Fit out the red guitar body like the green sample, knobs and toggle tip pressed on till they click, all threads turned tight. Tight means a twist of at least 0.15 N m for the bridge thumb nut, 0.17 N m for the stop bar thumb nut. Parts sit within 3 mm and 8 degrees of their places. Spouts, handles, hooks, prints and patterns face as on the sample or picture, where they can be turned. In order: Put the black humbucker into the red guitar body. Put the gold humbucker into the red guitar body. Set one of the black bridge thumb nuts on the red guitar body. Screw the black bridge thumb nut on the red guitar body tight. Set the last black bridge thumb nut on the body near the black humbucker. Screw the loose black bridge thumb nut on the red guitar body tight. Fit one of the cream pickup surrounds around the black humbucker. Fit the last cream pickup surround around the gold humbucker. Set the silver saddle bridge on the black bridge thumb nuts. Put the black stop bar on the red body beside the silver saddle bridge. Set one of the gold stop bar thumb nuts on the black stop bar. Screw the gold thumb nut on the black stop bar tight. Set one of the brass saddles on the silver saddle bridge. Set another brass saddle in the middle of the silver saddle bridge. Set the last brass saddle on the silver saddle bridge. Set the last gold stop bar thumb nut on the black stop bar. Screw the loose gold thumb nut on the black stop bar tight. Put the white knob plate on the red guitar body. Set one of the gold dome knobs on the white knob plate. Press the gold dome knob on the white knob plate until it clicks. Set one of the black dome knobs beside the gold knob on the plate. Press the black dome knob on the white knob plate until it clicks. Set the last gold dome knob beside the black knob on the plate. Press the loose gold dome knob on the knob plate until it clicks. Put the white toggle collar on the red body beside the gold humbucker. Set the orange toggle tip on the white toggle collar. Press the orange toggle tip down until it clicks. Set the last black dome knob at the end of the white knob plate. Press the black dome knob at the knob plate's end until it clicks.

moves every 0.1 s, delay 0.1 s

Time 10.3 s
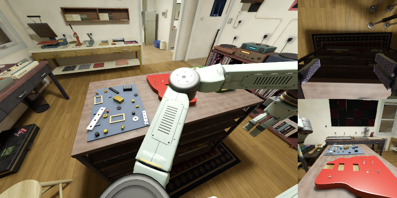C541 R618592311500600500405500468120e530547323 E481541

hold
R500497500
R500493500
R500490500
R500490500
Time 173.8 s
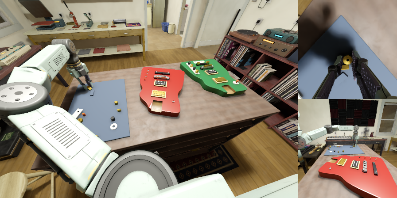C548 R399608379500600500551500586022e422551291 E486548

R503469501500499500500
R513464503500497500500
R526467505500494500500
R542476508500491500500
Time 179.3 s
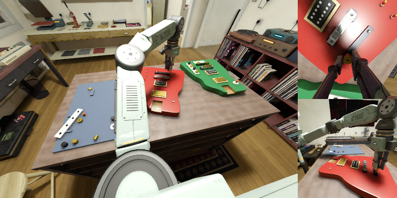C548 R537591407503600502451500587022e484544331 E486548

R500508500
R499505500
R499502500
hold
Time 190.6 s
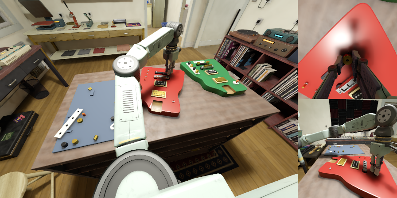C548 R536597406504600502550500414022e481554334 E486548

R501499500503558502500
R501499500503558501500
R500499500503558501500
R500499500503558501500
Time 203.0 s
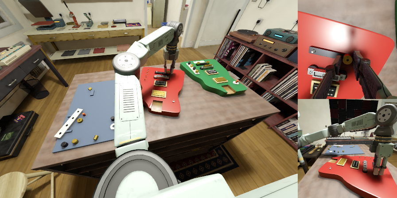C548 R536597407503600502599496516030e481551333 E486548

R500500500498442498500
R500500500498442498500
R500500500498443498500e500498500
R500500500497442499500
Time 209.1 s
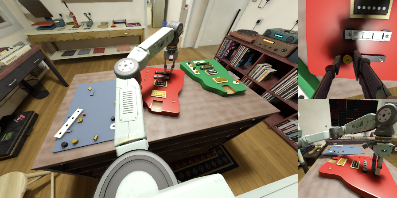C548 R536597407504600502401503513030e481556335 E486548

R500500500498446499500
R500500500498444499500
R500500500498443499500
R500500500498443498500
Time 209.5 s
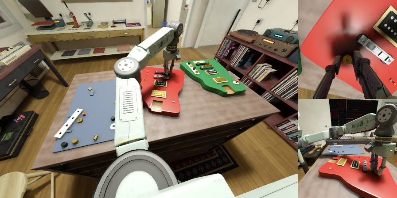C548 R536597407504600502415504448030e481556335 E486548

R500500500498444498500
R500500500498443499500
R500500500498444499500
R500500500498445499500
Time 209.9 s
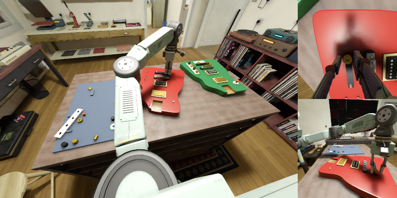C548 R536597407504600502480503402030e481554334 E486548

R499500500498445499500
R500500500498444498500
R501499500498443498500
R500499500498443499500
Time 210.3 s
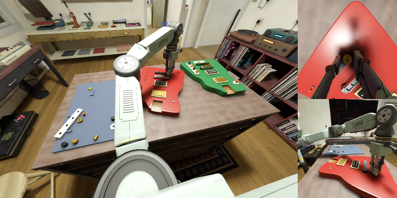C548 R536597407504600502556500417030e481553334 E486548

R500500500498444499500
R500501500498444499500
R500500500498445498500
R500500500498444498500
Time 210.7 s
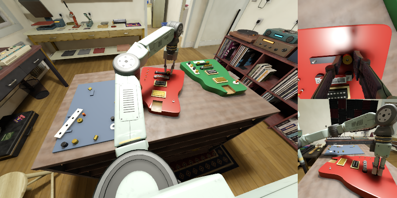C548 R536597407503600502599497483030e481551334 E486548

R500500500498444499500e501500500
R500500500497443499500
R500500500498445499500
R500499500498444499500
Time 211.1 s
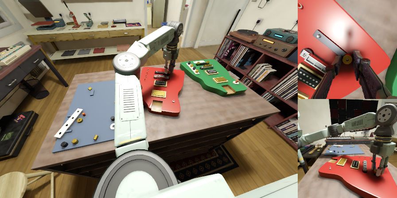C548 R536597407504600502581496559030e482551333 E486548

R500500500498445498500
R500500500498444498500
R500500500498443499500
R500500500498448499500
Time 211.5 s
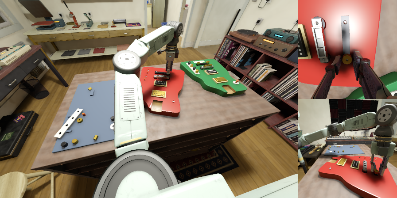C548 R536597407504600502513497599030e482549333 E486548

R500500500499465499500
hold
hold
R500500500500500500470
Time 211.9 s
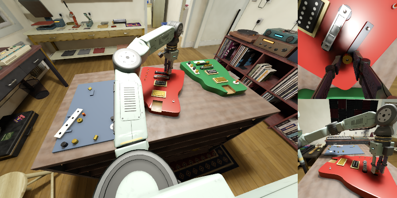C548 R536597407504600503463499593030e482547332 E486548

hold
hold
hold
hold
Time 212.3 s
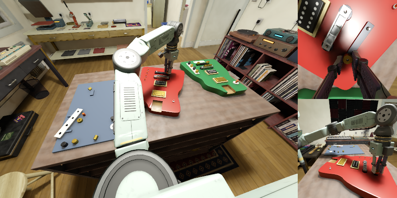C548 R536597407504600502463499593022e482547332 E486548

hold
R500500501500504500500
R500500501501523501500
R500500501502545501500
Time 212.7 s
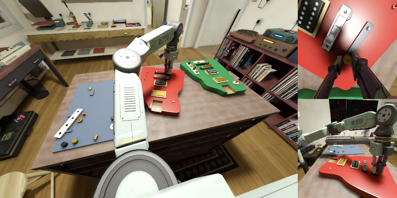C548 R536597407504600502465499594022e482547332 E486548

R500500501502557501500
R500500501503555501500
R501500500502537501500
R501500500
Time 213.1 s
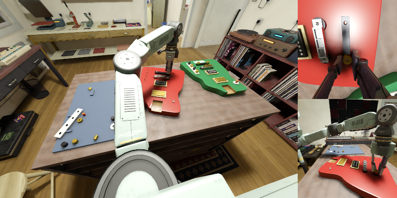C548 R536597407504600502532497595022e482549333 E486548

hold
hold
R500500500501520500500
R500500500502540500500
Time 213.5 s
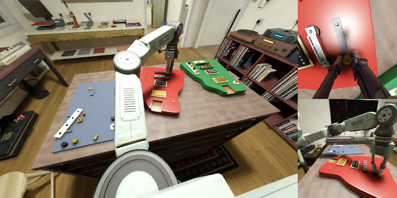C548 R536597407503600502544497590022e482549333 E486548

R500500501502548501500
R500500501502546501500
R501500501502531501500
R500500500501513500500
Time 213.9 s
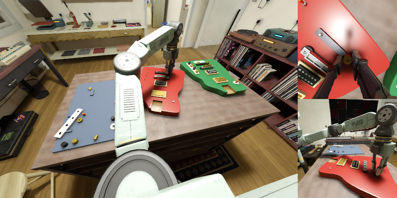C548 R536597407503600502587496550022e482551333 E486548

hold
hold
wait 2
R500500500500500500510
R500500500500500500508
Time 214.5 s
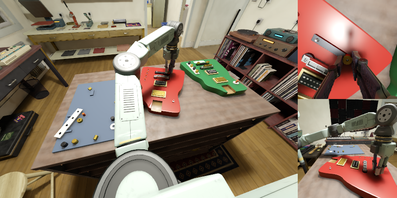C548 R536597407503600502592496540022e481551333 E486548

hold
hold
R500497500498501500500
R500493500495501501500
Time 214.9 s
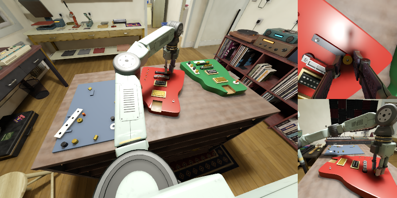C548 R536597407503600502592496540030e482551333 E486548

R500490499494500502500
R499489499
R493491497499504501500
R483495496500509500500
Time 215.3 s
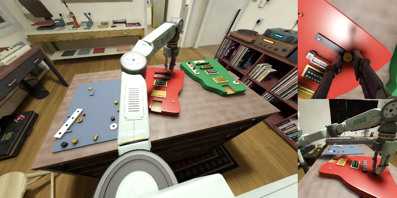C548 R536593407502600496592500540030e488550334 E486548

R473499494500513500500
R466500492500517500500
R463500491500519500497
R461500491500520500500
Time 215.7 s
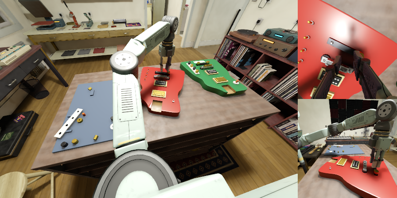C548 R526592404501600496597500523030e478549332 E486548

R461500491500520500500
R461500491500520500500
R461500491500520500500
R461500491500520500500
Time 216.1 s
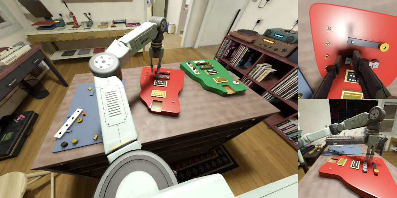C548 R510592400500600497600500494027e463549327 E486548

R462500491500519500500
R462500491500519500500
R461501491500520500500
R462501491500520500500
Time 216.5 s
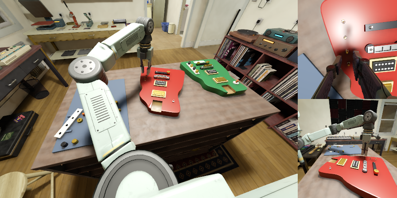C548 R494592397499600498594500466027e451549321 E486548

R462500491500519500500
R462499491500519500500
R462500491500520500500
R461500491500520500500
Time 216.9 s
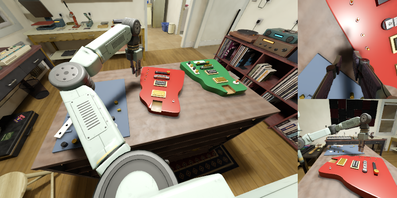C548 R478592393499600499581500441027e441550314 E486548

R460500491500520500500
R462500491500520500500
R463501491500520500500
R462500491500519500500
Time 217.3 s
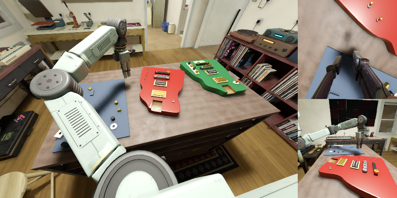C548 R462592389499600499560500420027e433552307 E486548

R460500491500520500500
R461500491500520500500
R461500491500520500500
R462500491500520500500e491492483
